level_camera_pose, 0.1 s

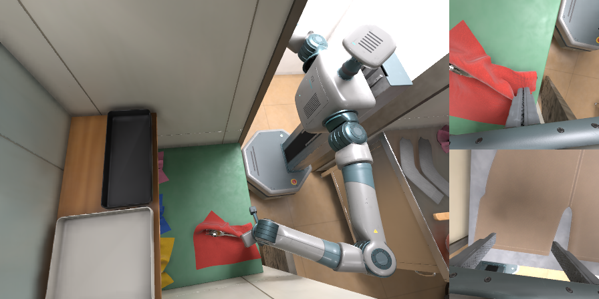R 95 920 810, 0 100 0, -14 0 99, 128. L 233 1028 44, 0 100 0, 89 0 46, 2. Base. Camera 1850, 11 91 40, 99 -12 0
R524730453500600500486500599128 L558757261500600500589500546002 B500500500

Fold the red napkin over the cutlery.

L558757261500600500589500546017
